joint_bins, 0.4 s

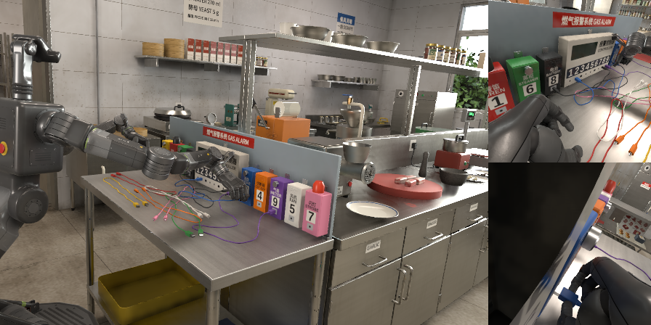R joints 62 55 -56 63 26 -86 113, 550 -622 34, 25 -15 -96, -22 -97 9, 4, tips 19 33 107, 18 58 108, 6 45 62, -10 43 55, -22 42 51. L joints 65 8 -31 57 79 -83 -3, 575 -18 134, -47 -47 -74, -71 70 0, 13, tips 15 -27 124, 15 -66 125, 6 -44 74, -10 -41 66, -21 -39 59. Torso joints 250. Base. Camera -735 -1390 526, 84 50 -21, 52 -85 6

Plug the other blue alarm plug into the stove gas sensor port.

128 127 128 126 127 128 130 0 130 135 121 130 122 121 128 128 128 128 128 128 128 128 128 128 128 128 128 128 128 128 35 128 128 128 128 128 128 128 128 128 128 128 128 128 128 128 128 128 128 128
